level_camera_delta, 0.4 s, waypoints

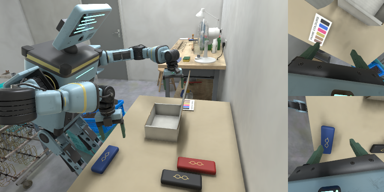R -182 516 646, 5 100 -8, 100 -5 2, 85. L 156 493 1079, 4 100 -4, -100 4 2, 100. Base. Camera 1452, -4 45 89, 100 8 0

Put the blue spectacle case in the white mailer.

R463502474507533503505 L530499511507530504510 B500500500
